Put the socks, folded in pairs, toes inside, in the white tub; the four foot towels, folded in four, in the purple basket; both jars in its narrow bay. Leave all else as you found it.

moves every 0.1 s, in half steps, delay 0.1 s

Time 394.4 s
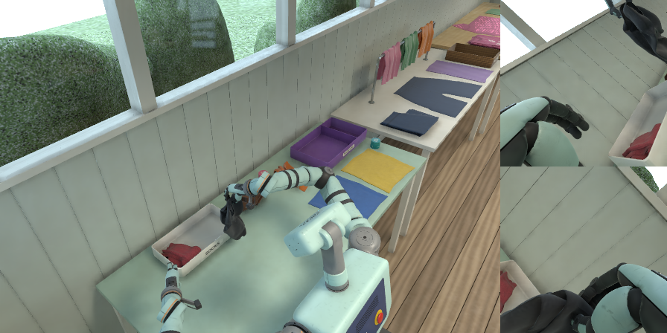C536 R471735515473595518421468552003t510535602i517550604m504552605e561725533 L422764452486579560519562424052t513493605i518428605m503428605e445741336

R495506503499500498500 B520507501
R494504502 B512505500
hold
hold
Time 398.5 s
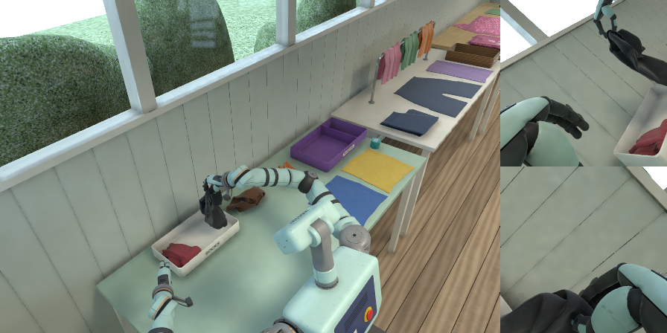C536 R448735532469593521422462550003t510535602i517550604m504552605e546730534 L415765455486579560519562424052t513493605i518428605m503428605e438741339

R476510521
R477510523503502505500
R478512520503500505500
R478512520503500505500
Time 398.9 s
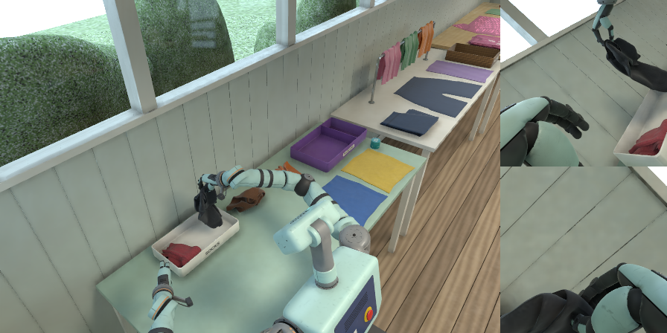C536 R442737537466591523424459550003t510535602i517550604m504552605e543733533 L415765455486579560519562424052t513493605i518428605m503428605e438741339

R480512520
R490508511501500504500
hold
hold
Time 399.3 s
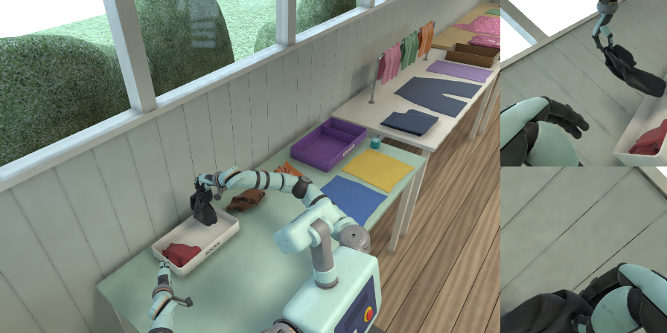C536 R438740540464590524424457549003t510535602i517550604m504552605e541735532 L415765455486579560519562424052t513493605i518428605m503428605e438741339

hold
R502500499
hold
hold
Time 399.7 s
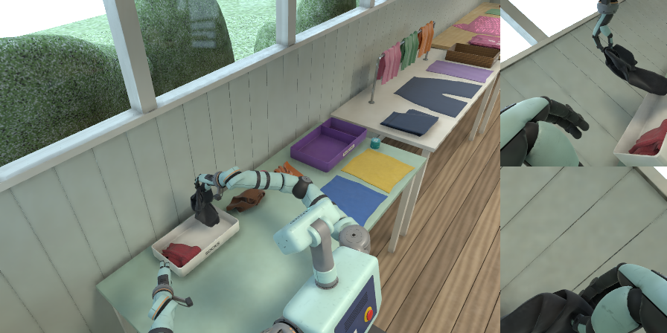C536 R438740540464590524425456549003t510535602i517550604m504552605e541736532 L415765455486579560519562424052t513493605i518428605m503428605e438741339

hold
hold
hold
hold
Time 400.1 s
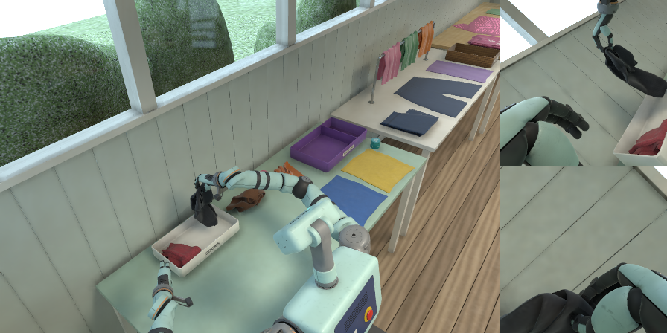C536 R438740540464590524425456549003t510535602i517550604m504552605e541736532 L415765455486579560519562424052t513493605i518428605m503428605e438741339

hold
hold
hold
hold
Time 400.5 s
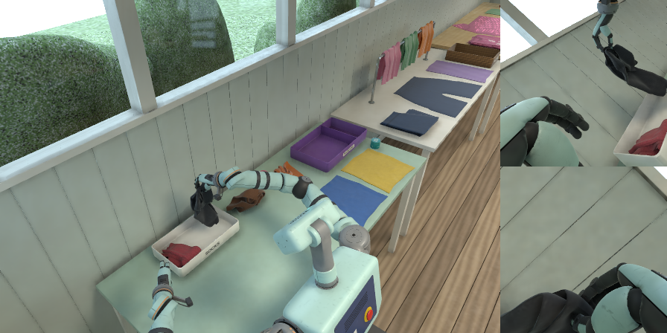C536 R438740540464590524425456549003t510535602i517550604m504552605e541736532 L415765455486579560519562424052t513493605i518428605m503428605e438741339

hold
hold
hold
hold
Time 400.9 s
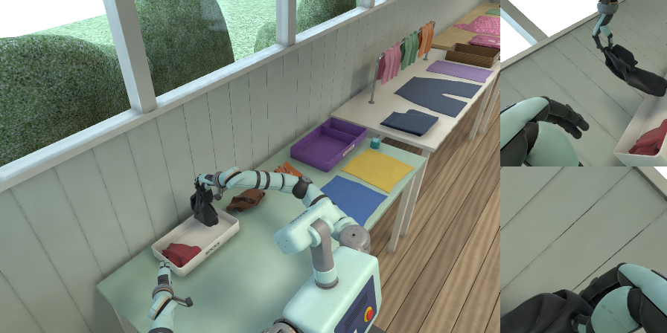C536 R438740540464590524425456549003t510535602i517550604m504552605e541736532 L415765455486579560519562424052t513493605i518428605m503428605e438741339

hold
hold
hold
hold
hold
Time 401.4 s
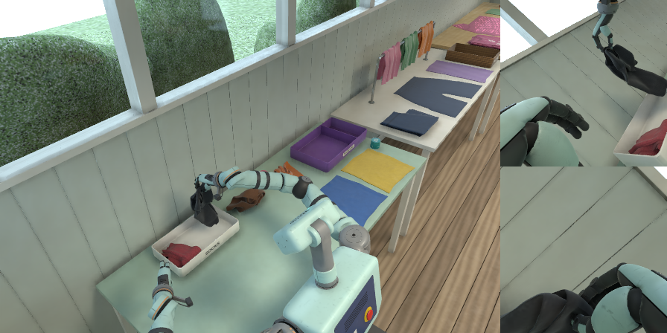C536 R438740540464590524425456549003t510535602i517550604m504552605e541736532 L415765455486579560519562424052t513493605i518428605m503428605e438741339

hold
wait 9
R503502497500498500500
R509508487499490496500
R515514479497480495500
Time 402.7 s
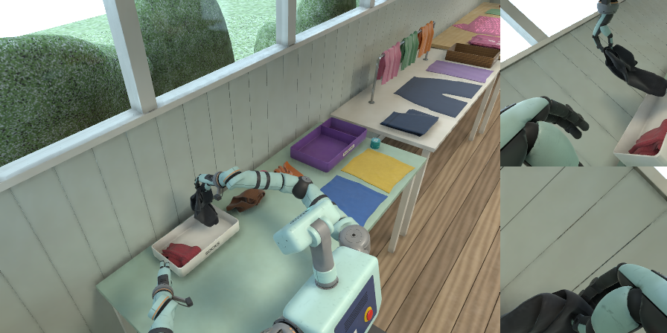C536 R438740540463590524424456549003t510535602i517550604m504552605e541736532 L415765455486579560519562424052t513493605i518428605m503428605e438741339

R517518479497476495500
R514522482497480495500
R511522487497486495500
R506526492497490497500
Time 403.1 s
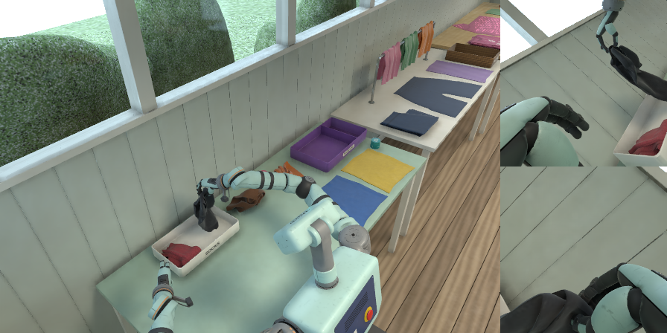C536 R441744536464592516416461537003t511535602i517550604m504552605e545738535 L415764455486579560519562424052t513493605i518428605m503428605e438741339

R503528497
R500532500
R497532503
R495530505
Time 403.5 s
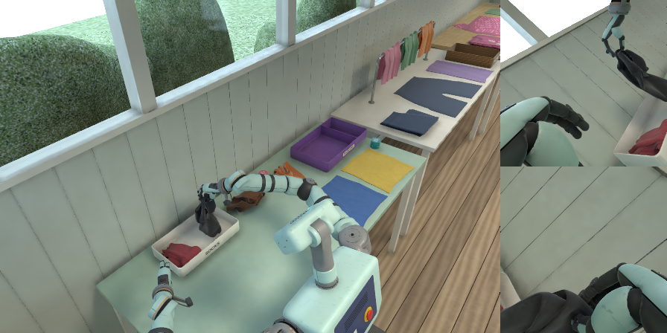C536 R442749535465593514414462534003t511535602i517550604m504552605e546742536 L415765455486579560519562424052t513493605i518428605m503428605e438741339

R496526507
R494522508
R491518513
R489516515502500501500
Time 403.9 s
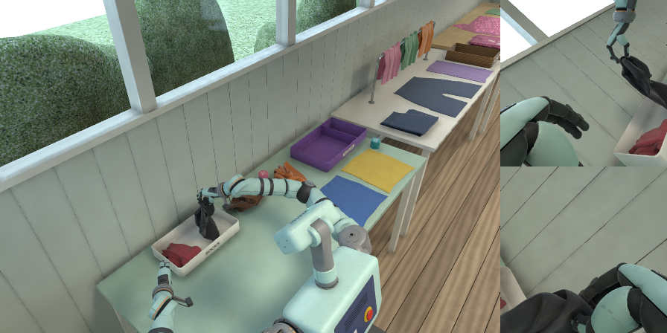C536 R440756536465593514414463534003t511535602i517550604m504552605e546745536 L415764455486579560519562424052t513493605i518428605m503428605e438741339

R488516516503500503500
R488514518501500504500
R489514520501500504500
R487518520
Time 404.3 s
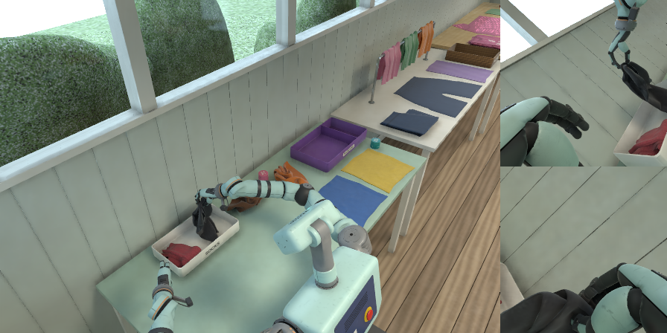C536 R437760540464592514414461533003t511535602i517550604m504552605e544747535 L415765455486579560519562424052t513493605i518428605m503428605e438741339

R486520518501500504500
R486520518502500506500
R485522522503500505500
R485524522
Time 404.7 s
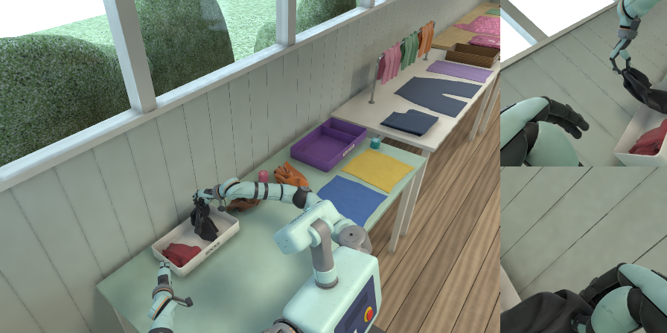C536 R433764545461591515415459533003t511535602i517550604m504552605e542750534 L415765455486579560519562424052t513493605i518428605m503428605e438741339

R483526523502500506500
R483526523502502506500
R483524523503502505500
R485522522503500505500
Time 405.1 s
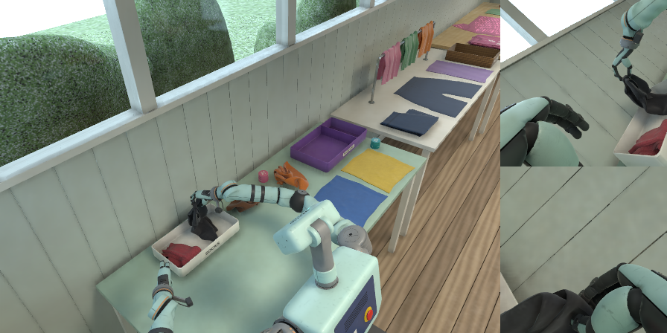C536 R429770550459590516417456533003t511535602i517550604m504552605e539754532 L415765455486579560519562424052t513493605i518428605m503428605e438741339

R485522521502500506500
R487520522502500506500
R489520520503500505500
R488518518
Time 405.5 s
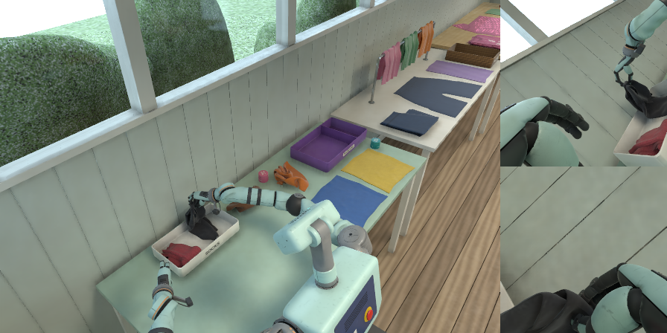C536 R425774555456588517418453532003t511535602i517550604m504552605e536756529 L415764455486579560519562424052t513493605i518428605m503428605e438741339

R488516516501500504500
R490516517501500504500
R489516515501500504500
R491514515501500504500
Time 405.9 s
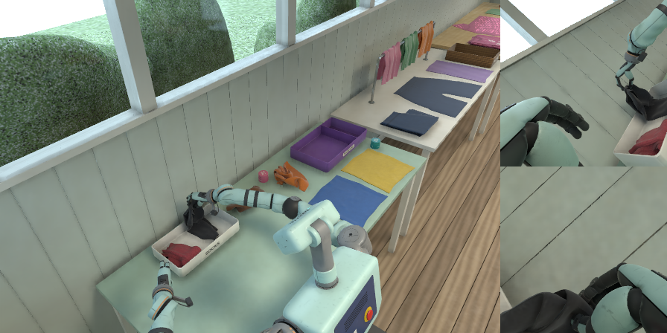C536 R422779560453587518419450531003t511535602i517550604m504552605e532757526 L415765455486579560519562424052t513493605i518428605m503428605e438741339

R491512515503500503500
R493512514503502503500
hold
R500502500
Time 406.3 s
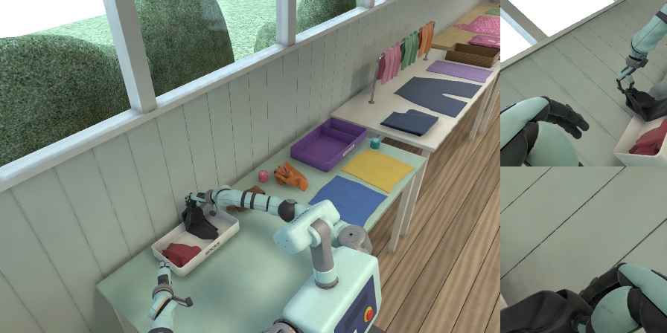C536 R419782563451585519421447531003t511535602i517550604m504552605e528757522 L415765455486579560519562424052t513493605i518428605m503428605e438741339

hold
hold
R504498499
hold
hold
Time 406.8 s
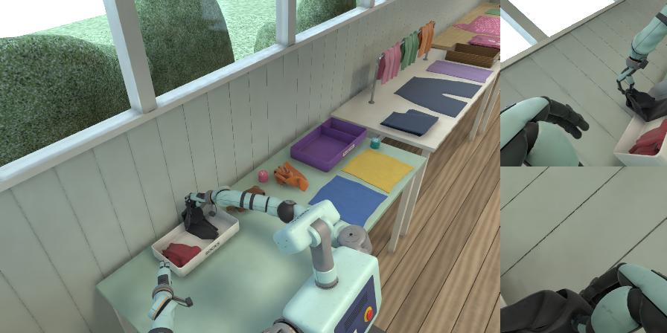C536 R419782563451585520421447531003t511535602i517550604m504552605e527757522 L415765455486579560519562424052t513493605i518428605m503428605e438741339

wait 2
R507504496
R513508495
R516510492e521506517
R516510490e521506517
